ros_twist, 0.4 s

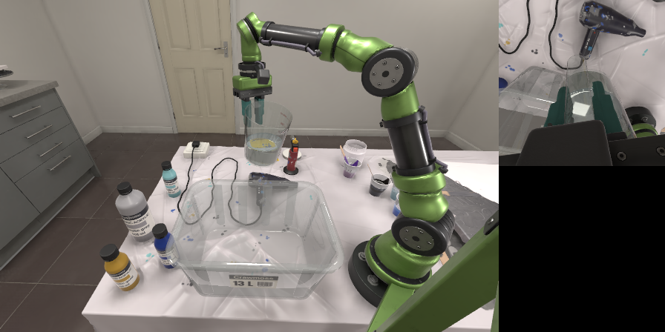R 449 44 315, -7 2 -100, -27 -96 0, 26. Camera 44 440 562, 59 -55 -59, -68 -73 0

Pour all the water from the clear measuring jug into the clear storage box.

twist: {linear: {x: 0.051, y: 0.224, z: 0.044}, angular: {x: -0.10, y: -0.46, z: 0.28}}
gripper: {position: 0.000}
